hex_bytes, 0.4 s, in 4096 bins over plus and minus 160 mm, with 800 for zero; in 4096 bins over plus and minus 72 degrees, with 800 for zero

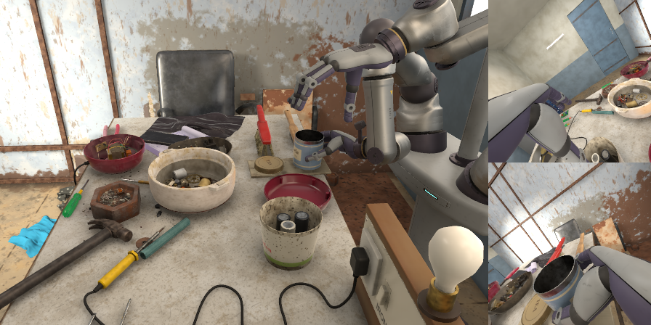R 193 572 1113, -91 41 4, 4 0 100, 77, tips 16 6 137, 27 98 138, 6 100 138, -16 97 134. L 153 299 766, -34 94 -7, 92 35 18, 106, tips 16 10 136, 28 -113 138, 5 -114 138, -17 -114 134. Camera 628, 0 48 88, 100 0 0

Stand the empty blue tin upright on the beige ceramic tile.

7C180481E800800800698800800800800800800800800800800800800800800800800800800005800800800800800800800800800800800800
